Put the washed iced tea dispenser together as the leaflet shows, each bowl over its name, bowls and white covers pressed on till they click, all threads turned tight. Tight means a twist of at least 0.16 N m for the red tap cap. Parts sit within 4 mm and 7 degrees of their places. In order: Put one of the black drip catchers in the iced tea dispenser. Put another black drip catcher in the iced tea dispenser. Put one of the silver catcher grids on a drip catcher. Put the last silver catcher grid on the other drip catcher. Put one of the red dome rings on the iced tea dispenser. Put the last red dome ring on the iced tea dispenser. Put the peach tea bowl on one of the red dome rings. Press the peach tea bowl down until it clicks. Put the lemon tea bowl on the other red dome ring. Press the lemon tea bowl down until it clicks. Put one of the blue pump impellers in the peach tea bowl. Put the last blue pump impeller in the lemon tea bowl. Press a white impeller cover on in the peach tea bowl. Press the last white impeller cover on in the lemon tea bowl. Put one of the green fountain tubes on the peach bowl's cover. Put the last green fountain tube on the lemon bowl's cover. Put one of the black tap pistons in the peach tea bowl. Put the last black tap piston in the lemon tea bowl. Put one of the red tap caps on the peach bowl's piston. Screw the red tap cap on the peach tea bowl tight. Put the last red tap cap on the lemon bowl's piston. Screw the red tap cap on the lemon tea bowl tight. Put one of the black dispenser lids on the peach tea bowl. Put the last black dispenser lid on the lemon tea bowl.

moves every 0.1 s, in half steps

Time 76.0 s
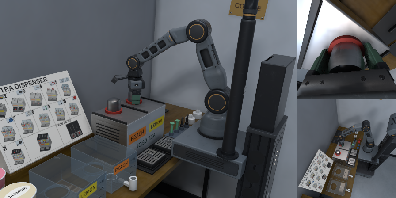C519 R493632623500600501479500598078e560538596

R500502500
hold
hold
R500502500500500500512
hold
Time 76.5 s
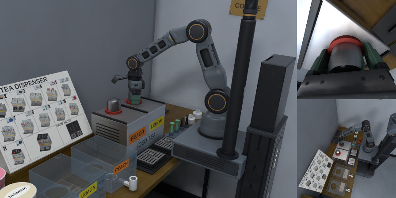C519 R493632623500600501478500598078e560538596

hold
hold
hold
hold
R500488500
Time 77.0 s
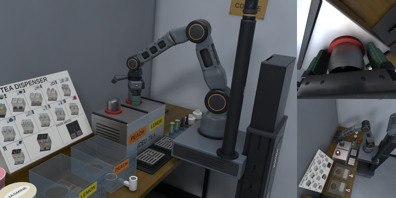C519 R493632623500600501478500598090e559538596

R500470500
R499440498500498500460
R499408496500496500460
R494392484500486500460
R489396465499474498460
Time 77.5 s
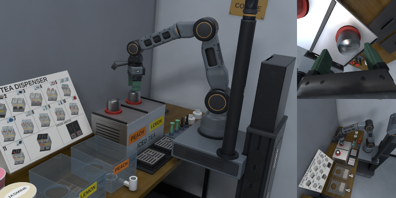C519 R492614621500600501474499597077e566535593

R480418441499462498460
R472448417500454500462
R466482398500448500500
R462510386500440500500
R459528383499434498500
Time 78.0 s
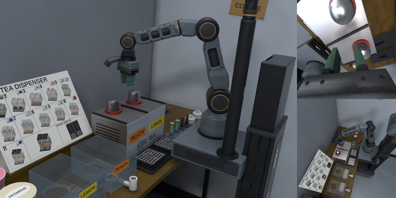C519 R484603596500600501431499573030e567535587

R461536382497430500500
R460538384498428501500
R462538386498428501500
R463538387498428501500
R463538387498426501500
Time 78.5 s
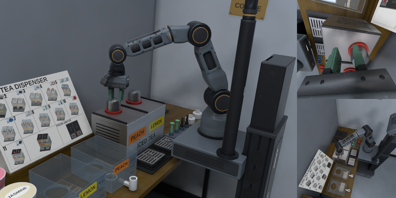C519 R474613566500600501401500516030e555539580

R463538387498426501500
R462538386499426498500
R460540384499428498500
R459542383498430501500
R460548384498434501500
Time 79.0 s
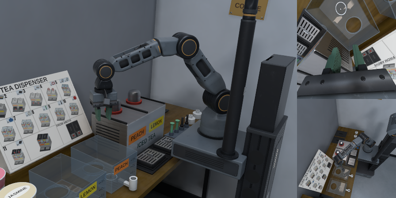C519 R464622536500600500412500453030e541550567

R463558387498438501500
R467570402498446501500
R473582421498454501500
R482580447498464501500
R490568472498476501500
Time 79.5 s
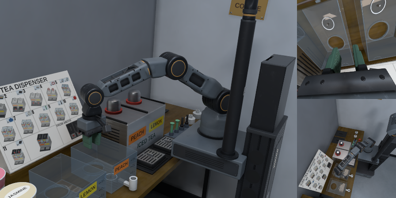C519 R457639516500600500437500422030e530568553

R495542491498488501500
R499520498
hold
hold
hold
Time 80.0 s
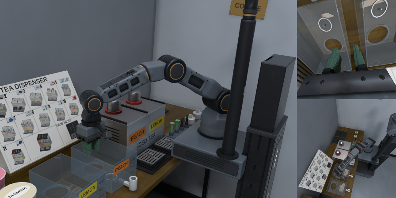C519 R457645514500600500442500419030e528571552

R501520502
R503542503
R503558503
R500560500
R500552500
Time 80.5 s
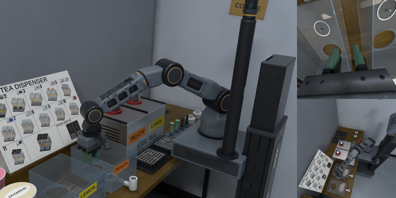C519 R457655515500600500442500419030e527575551

R500534500
R501516502
hold
hold
R500498500502500499470
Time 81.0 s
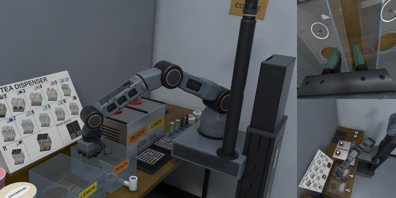C519 R457660515500600500442500419030e526577551

hold
hold
hold
R500500500
hold
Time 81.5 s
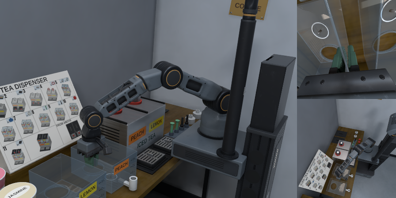C519 R457660515500600500442501419010e526577551

hold
hold
hold
hold
R500480500
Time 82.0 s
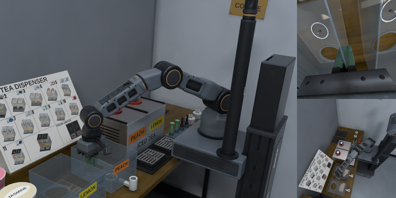C519 R457660515500600500442500419003e526577551

R500456500
R501418502
R501388502
R501372502
R500368503
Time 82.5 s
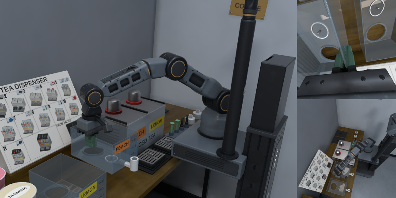C519 R457635515500600500441500419003e530569553

R502370509
R504370517
R510374531
R516378544502498499500
R522386557502496499500
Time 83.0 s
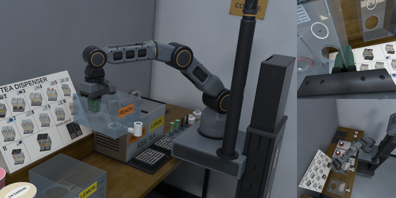C519 R459606521500600500442500419003e535559558

R524392569
R528400581502498499500
R529408588502496499500
R532412591
R532418594502498499500
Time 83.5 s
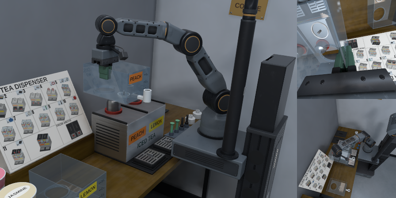C519 R467578544500600499445499417003e545547569

R533436592502498499500
R532460588
R525500573
R518536556503498497500
R511572535
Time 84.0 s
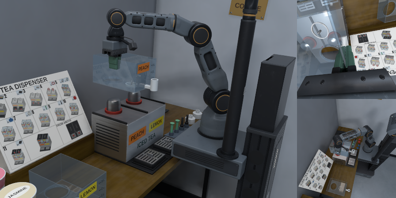C519 R473576562499600499446499416003e555539578

R508586519
R506576508
R503552503
R501524502
R501506502
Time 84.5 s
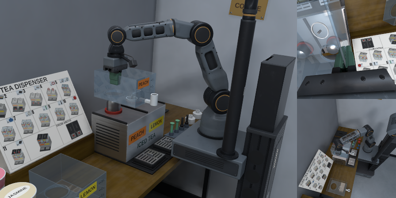C519 R474593564500600499446499416003e557539579

hold
hold
R500510500
R500520500
R502522499
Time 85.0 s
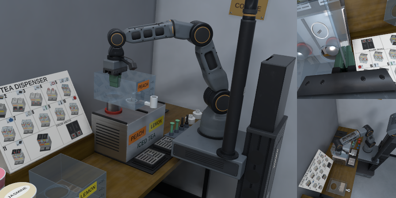C519 R474596564500600499446499416003e557539579

R503518500
R501520502
R501528502
R501536502
R503540500
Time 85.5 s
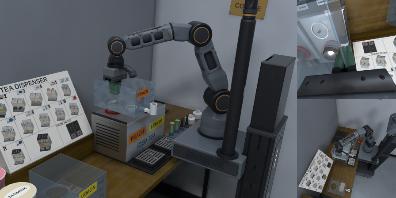C519 R474603564500600499446499416003e556539579

R501542502
R501540502
R501530502
R502518499
R502506499
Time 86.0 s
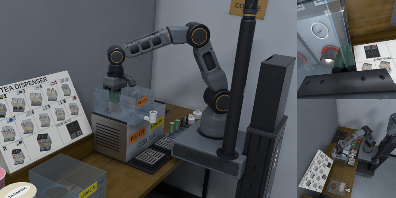C519 R474612564500600500446500416003e554540578

hold
R501502502
R501502502502500499500
hold
hold
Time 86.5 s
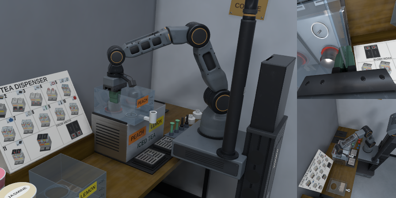C519 R474612564500600500446500416003e554540578

R501504502498500501511
hold
R500506500
hold
hold
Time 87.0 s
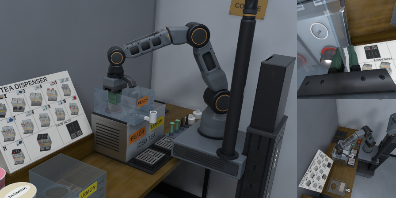C519 R474613564500600500446500416014e554540578

hold
R500496500
R500480500
R500458500
R501430502
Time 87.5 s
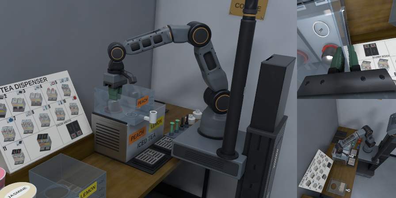C519 R474607564499600500446499416014e555539578

R503416503
R509428508
R519458513
R529502522
R537542529
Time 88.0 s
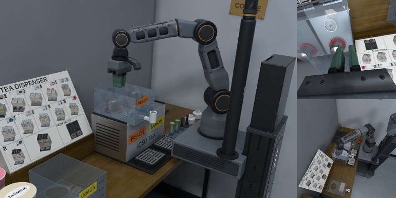C519 R478596567499600500446499416014e561537580

R543578532
R544600534
R543608532
R536604527
R523584518
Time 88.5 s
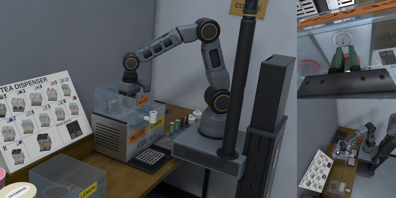C519 R489623576500600500446499416014e565535582

R512562508
R504542502
R501530502
R500524500
R500526500
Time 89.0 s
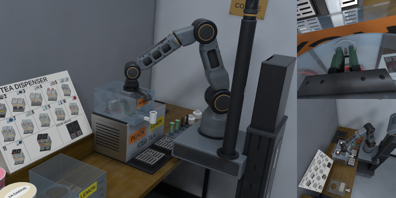C519 R490630576499600500446499416014e561536582

R500530500
hold
R501522502
R501512502
R501506502
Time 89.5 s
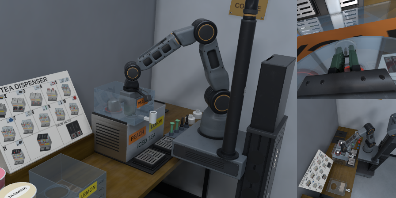C519 R490631576499600501446500416014e562537582

R501500502497500497486
R501498502
hold
hold
hold
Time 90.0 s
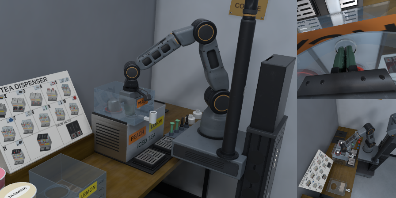C519 R490630576500600499446499416005e562537582

hold
hold
hold
R501494502
R501490502
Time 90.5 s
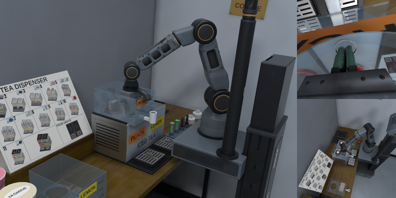C519 R490630576500600500446499416005e562537582

hold
hold
R501490502500500500511
hold
hold
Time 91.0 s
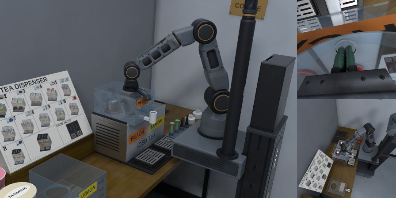C519 R490630576500600500446500416005e562537582

hold
hold
hold
R499498498
R500482500
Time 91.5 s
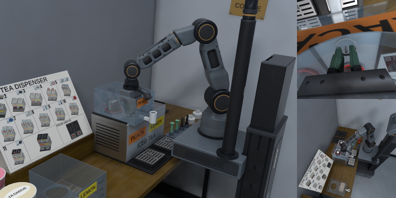C519 R490629576500600500446500416016e562536582

R500460500500500500514
R500428500
R499400498500502500500
R496384495500510500500
R494384490500520500500
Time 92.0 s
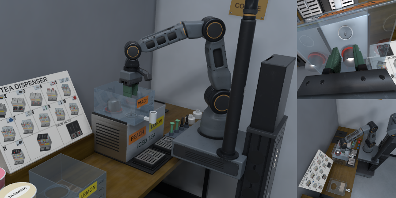C519 R490609576499600500444499417030e570534583

R487400475502536499500
R478426456500550497500
R467462439499560498500
R461492428500564500500
R462514427500568500500
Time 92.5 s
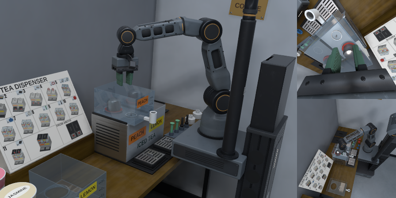C519 R482593562500600500410500456030e566535580

R463528431500568500500
R466534437498570501500
R467536439498570501500
R471536441497570500500
R471536443499570498500
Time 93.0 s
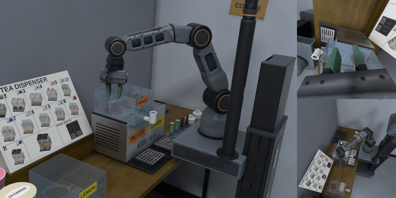C519 R474602545500600500402500518030e554541573

R472534445500570500500
R472534445500570500500
R471534446498570501500
R471534446498568501500
R472532445498568501500
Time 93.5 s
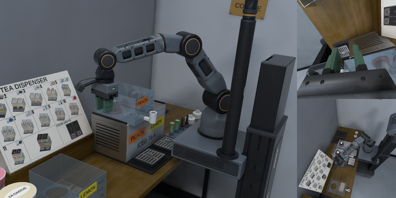C519 R466610531500600500431500573030e544549565

R472534445500570500500
R469536445500570500500
R470538442498570501500
R471542443498570501500
R471548443500570500500
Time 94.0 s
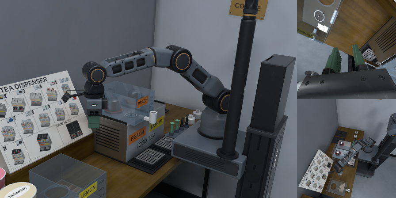C519 R458620516500600500489500599030e534562556

R469560445500570500500
R473568447498568501500
R477578454498564501500
R482582466498558501500
R488570479500542500500
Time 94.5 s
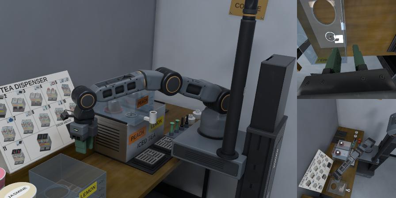C519 R452640504500600500545500590030e525583547

R495550491498526501500
R499526498498512501500
hold
hold
R500500500500500500500
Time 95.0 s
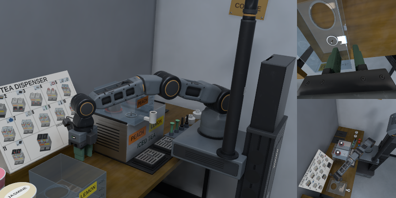C519 R452644503500600500552501586030e524586546

hold
hold
R500520500
R501542502
R501560502502500499500
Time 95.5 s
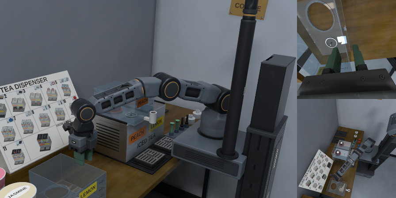C519 R452650503500600500552500586030e524588546

R500560500
R500550500
R500534500
R500516500
hold
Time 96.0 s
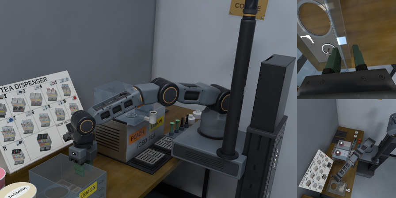C519 R451660503500600500552500586030e523593545

hold
R501500502500500500470
hold
hold
hold
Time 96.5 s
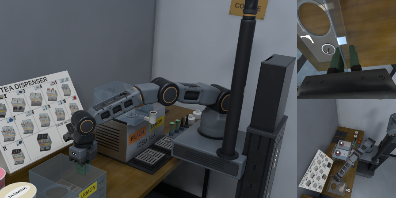C519 R452660503500600500552500586012e523593545

hold
hold
hold
hold
R500480500
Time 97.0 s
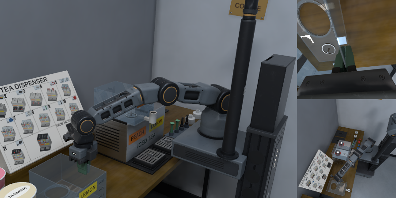C519 R452660503500600500552500586003e523592545

R500456503
R505420512
R515394527
R526382543
R533386555
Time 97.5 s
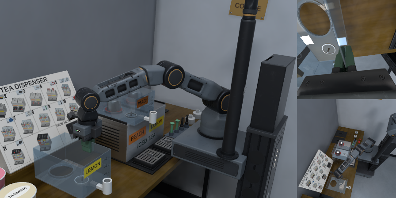C519 R455640509501600501552499586003e527576549

R537394566
R539398572
R545398575
R545400575
R545402575
